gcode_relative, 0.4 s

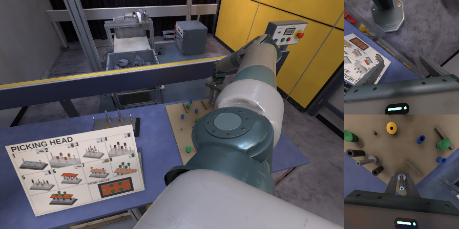R 225 -905 36, 0 0 -100, 97 -25 0, 26. L 499 154 366, 0 0 -100, 0 100 0, 128. Base. Head -62 45. Camera 93 -76 719, 33 -63 -70, -89 -46 0

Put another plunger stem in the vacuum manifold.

T1 G91 G1 X11.5 Y18.2 Z68.3 A0.0 B0.1 C1.9 S0.0
